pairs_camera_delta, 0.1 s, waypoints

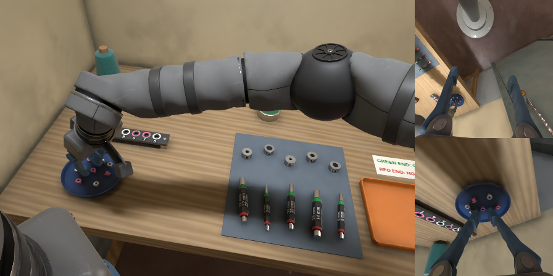R -258 56 694, -36 46 81, -58 57 -58, 18. L -95 175 225, -4 70 72, -74 47 -49, 124. Camera 576, 4 -70 -72

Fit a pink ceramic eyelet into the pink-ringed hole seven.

R: position x=+0 y=+3 z=+3 rotation rx=-0.3 ry=+0.0 rz=+0.0
